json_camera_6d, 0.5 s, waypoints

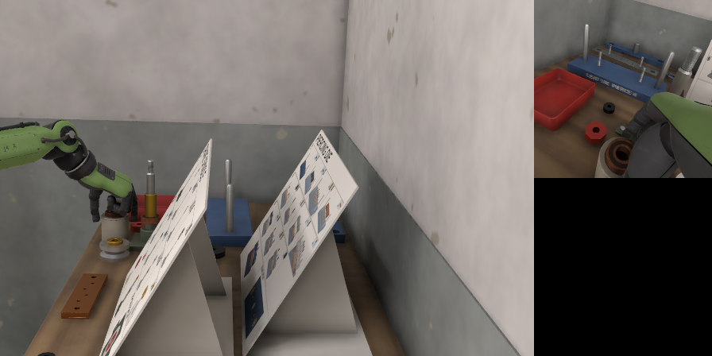R -319 78 1507, -9 82 56, 99 -1 17, 41, tips 15 9 126, 15 86 127, 6 44 68, -10 42 59. Base. Camera 518, 3 -97 -25
{"arm": {"position": [-0.319, 0.078, 1.507], "rotation": [-0.147, -0.571, 0.808, 0.985, -0.009, 0.172], "gripper": 0.041, "thumb": [0.015, 0.009, 0.126], "index": [0.015, 0.086, 0.127], "middle": [0.006, 0.044, 0.068], "ring": [-0.010, 0.042, 0.059]}, "base": [0.000, 0.000, 0.000]}

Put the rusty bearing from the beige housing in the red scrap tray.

{"arm": {"position": [-0.319, 0.079, 1.507], "rotation": [-0.146, -0.570, 0.809, 0.985, -0.008, 0.172], "gripper": 0.072, "thumb": [0.015, -0.013, 0.123], "index": [0.015, 0.106, 0.123], "middle": [0.006, 0.043, 0.074], "ring": [-0.010, 0.040, 0.066]}, "base": [0.000, 0.000, 0.000]}
